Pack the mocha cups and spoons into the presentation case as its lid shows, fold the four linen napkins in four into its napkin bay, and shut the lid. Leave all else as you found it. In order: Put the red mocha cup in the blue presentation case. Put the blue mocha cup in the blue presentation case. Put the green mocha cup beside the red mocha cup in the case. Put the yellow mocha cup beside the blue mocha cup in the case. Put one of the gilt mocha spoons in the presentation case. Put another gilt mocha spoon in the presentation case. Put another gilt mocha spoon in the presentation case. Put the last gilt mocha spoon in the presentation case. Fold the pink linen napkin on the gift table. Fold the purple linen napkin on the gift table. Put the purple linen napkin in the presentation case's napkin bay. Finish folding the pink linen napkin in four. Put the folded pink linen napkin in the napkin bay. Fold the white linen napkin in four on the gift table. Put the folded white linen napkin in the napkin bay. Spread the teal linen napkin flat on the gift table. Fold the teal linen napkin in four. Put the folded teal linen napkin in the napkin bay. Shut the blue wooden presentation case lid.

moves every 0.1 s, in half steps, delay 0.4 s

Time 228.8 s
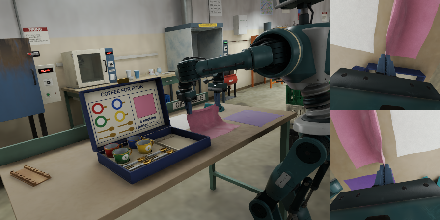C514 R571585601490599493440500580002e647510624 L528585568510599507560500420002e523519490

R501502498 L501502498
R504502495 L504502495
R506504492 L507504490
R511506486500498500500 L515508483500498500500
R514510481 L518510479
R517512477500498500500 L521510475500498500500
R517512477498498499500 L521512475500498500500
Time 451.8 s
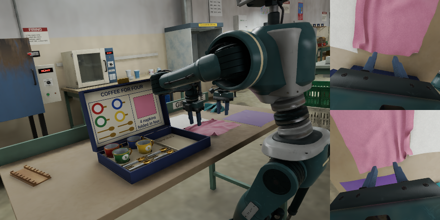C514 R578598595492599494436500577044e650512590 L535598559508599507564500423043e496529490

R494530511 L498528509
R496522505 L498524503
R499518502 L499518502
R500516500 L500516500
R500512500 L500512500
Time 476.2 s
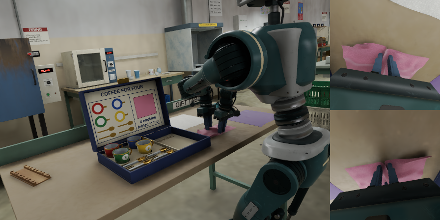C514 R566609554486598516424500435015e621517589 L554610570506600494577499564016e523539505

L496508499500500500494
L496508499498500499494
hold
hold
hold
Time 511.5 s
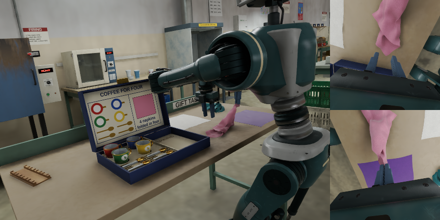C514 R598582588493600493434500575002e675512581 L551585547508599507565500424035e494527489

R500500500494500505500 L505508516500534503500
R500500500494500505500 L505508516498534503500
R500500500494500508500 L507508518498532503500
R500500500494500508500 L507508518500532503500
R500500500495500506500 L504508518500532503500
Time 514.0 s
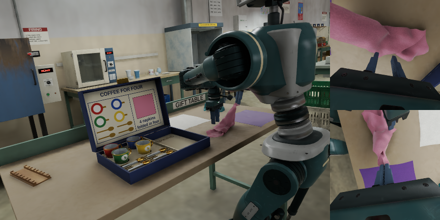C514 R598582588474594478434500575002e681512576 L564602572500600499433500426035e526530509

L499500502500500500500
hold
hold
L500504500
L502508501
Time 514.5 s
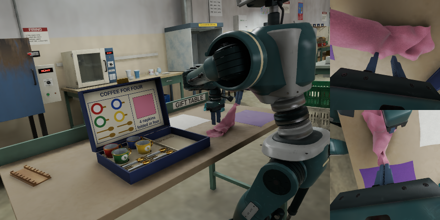C514 R598582588474594478434500575002e681512576 L565603573500600500428500430035e528531510

L500516503
L499522504
L499524504
L500520503
L502516501
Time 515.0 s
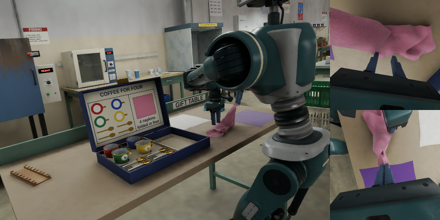C514 R598582588474594478434500575002e681512576 L565604574500600500428500430035e529531510

L499512502500500500497
L499508502
L500506500
hold
hold
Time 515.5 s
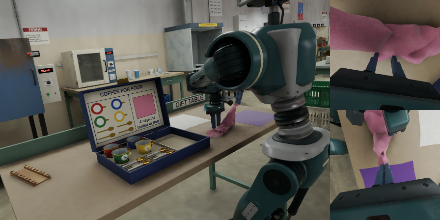C514 R598582588474594478434500575002e681512576 L565609574500600500428500430035e532534510

hold
hold
L500506500500500500490
L500506500500500500490
L500506500500500500490
L498506499500500500492
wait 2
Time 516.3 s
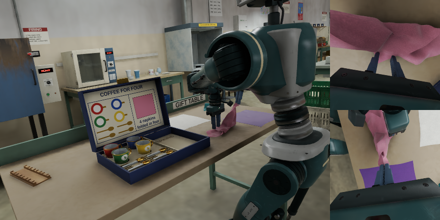C514 R598582588474594478434500575002e681512576 L565610574500600500428500430027e533534510

L500506500500500500492
L500506500500500500492
hold
L500506500500498500495
hold
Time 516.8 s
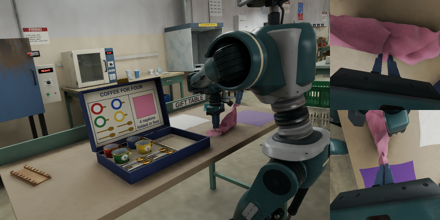C514 R598582588474594478434500575002e681512576 L565610574500600500428500431011e532534510

L500506500500500500500
hold
hold
hold
hold
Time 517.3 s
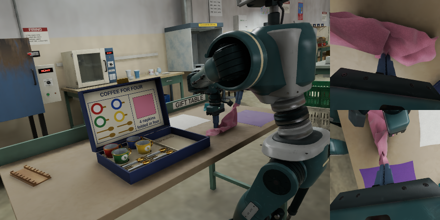C514 R598582588474594478434500575002e681512576 L565610575500600500428500430001e533534510

hold
L498502499
L498498499
L500494500
L498486499
L497480498
L497476498
L498476496
L498482496
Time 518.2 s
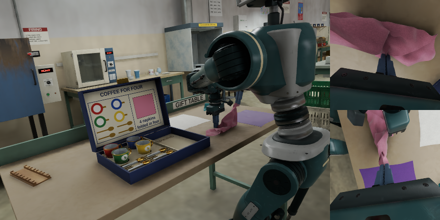C514 R598582588474594478434500575002e681512576 L565609574500600500428500430001e532534510

L497488498
hold
hold
hold
hold
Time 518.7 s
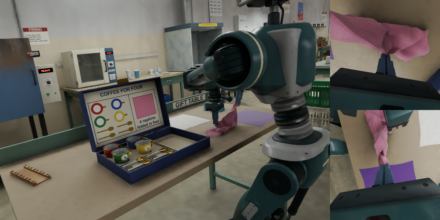C514 R598582588474594478434500575002e681512576 L564604574500600500428500430001e528531510

L500496497500496500500
R498498499501500498500 L496490492500490500500
R497496498502500497500 L490482487500480497500
R494492495504500495500 L486478482500474497500
R494492495504500495500 L483474480500470497500
R494492495504500495500 L482472477498468499500
R495492494504498495500 L482472477497466498500
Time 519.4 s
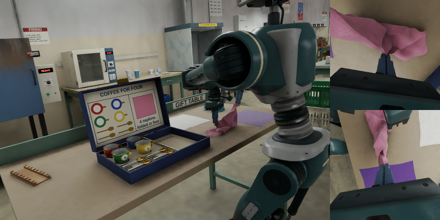C514 R598582588474594478434500575002e681512576 L563602573500600500431500428001e527530509

R495492494504500495500 L482472477498466496500
R494492495504500495500e492492507 L483472475498466496500
R492492494504500495500e491490508 L483472475500466497500
R492490494504500495500 L485472477500468497500
R490490493 L484474478500468497500
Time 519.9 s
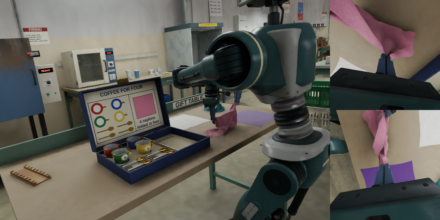C514 R596580587479596481434500575002e679512578 L559595567502600499453500412001e517527506

R489488492504500498500 L487472478500466497500
R488488489504500498500 L487472478500466497500
R487486490502502497500 L485474477500468497500
R487486490502502497500 L485474477500468497500
R487486490502500497500 L487474478500466497500
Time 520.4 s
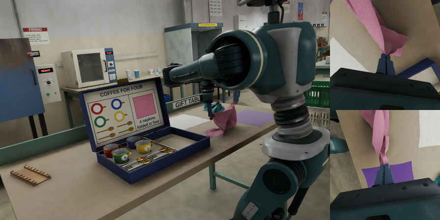C514 R594578585482597484434500575002e676510580 L555588561505600500482501402001e507524501

R487486490502500497500 L487474478501466496500
R487486490502502497500 L485474477501468496500
R487488490502502497500 L485472477500468497500
R487488490502500497500 L487472478500468497500e477496478
R487486490502500497500e481492509 L487474478500466497500
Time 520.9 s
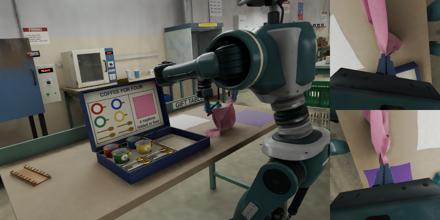C514 R591574583485598487435500576002e673510581 L551581555508600502512501401001e499521496

R487486490502500497500e482484507 L485474477500466497500
R488486489502502497500e480486507 L485472477501468498500
R491484488502502497500 L489472477501468498500
R497478488502500497500 L493466480500470497500
R503472485501500496500 L501466476498482496500
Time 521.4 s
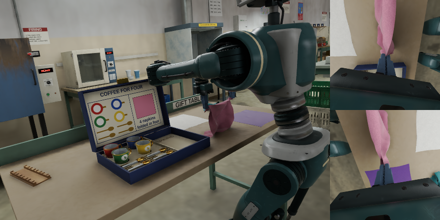C514 R588571580487599489436500576002e669508584 L547574549510599505542501409001e492519489

R510466480498500496500 L509462474497494498500
R517460477495500496500 L516458475495500496500
R522458477495500496500 L519456474495500496500
R522456477496500495500 L518456476495500496500
R522456477496500495500 L518456476494500498500
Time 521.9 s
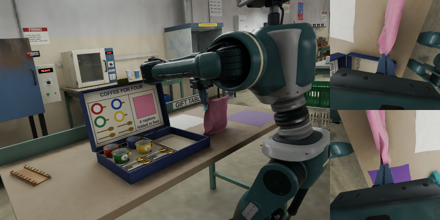C514 R586565577490599491436501577002e666506585 L545565543511599508564499423001e488516484

R522454477495500496500 L521456475494500498500
R522456477495500496500 L521456475495500496500
R519458477496500495500 L519458477
R518460479496498495500 L517462477497500498500
R515470483 L513470482496502499500
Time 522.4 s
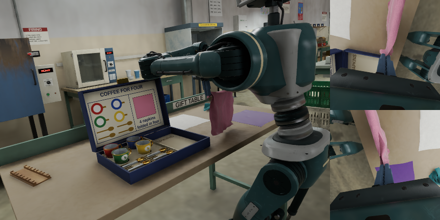C514 R590554571493599488436505577002e669503583 L550554537514599504564495423001e487511484

R512480491498500499500 L510480490497502498500
R506490495 L504490495498500499500
R503498500498500499500
hold
hold
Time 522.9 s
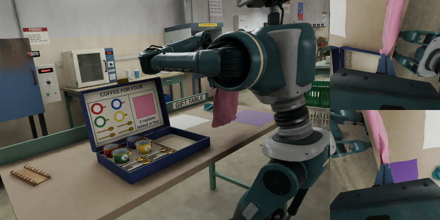C514 R595544565496599485436509577002e671501582 L554543531516599502564491423001e488506484

R500500500
hold
hold
R502500501
hold
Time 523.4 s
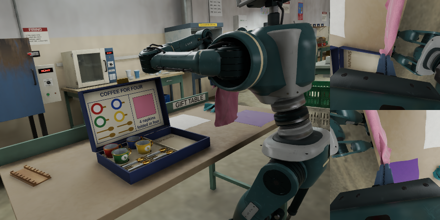C514 R596542564496599484437510577002e671501582 L555542530516599501564490423001e488505484

R504502498 L502502497
R508502493498500499500 L507502490498500499500
R516504485497500498500 L514504481497500498500
R526506475496500495500 L520506470495500496500
R533508469495500494500 L523508465494500495500
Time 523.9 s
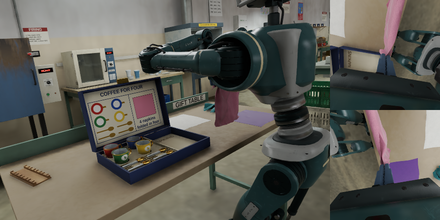C514 R596542564496599484437510577002e671501582 L555542530516599501564490423001e488505484

R534510468495500494500 L526510462494500495500
R530514473496500495500 L523514465492500497500
R525520476496500495500 L517520470494500498500
R518528486 L510530480
R511536496 L503538490
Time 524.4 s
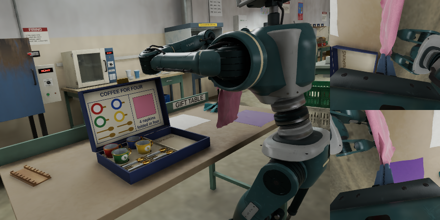C514 R600543559498598481437514576002e675502580 L559543525519598498563486424001e488506484

R501538506 L494538501
R493534517e495500504 L486532512
R485524527503498500500e490496507 L477524521500500503500
R479516535504498501500e486494509 L471518529
R477514538504500501500 L471514533502500504500
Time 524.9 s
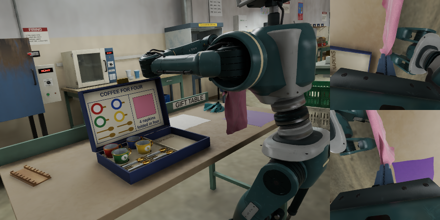C514 R605549554501598478438517576002e679505578 L563550519521598495563483424001e488510484

R475512541506500502500 L469514535502500504500
R476514539 L469516535502500504500
R477520538503500502500 L469520532502500504500
R478524536503500502500 L470522530502500504500
R481526536504500501500 L470526530
